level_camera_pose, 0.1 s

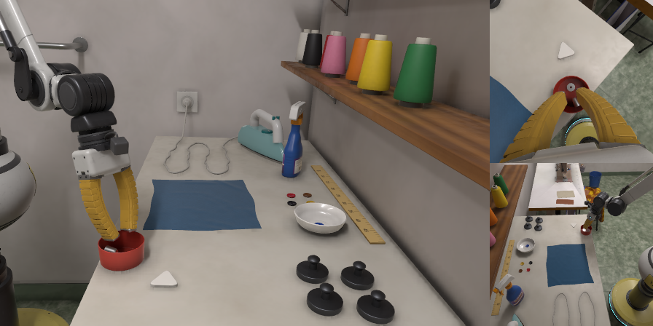R -211 381 663, 23 96 -15, -56 0 -83, 21. Camera 437, 2 33 94, 100 -6 0
R447595416523596485444500417021

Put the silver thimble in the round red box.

R447594416525596484444500417020
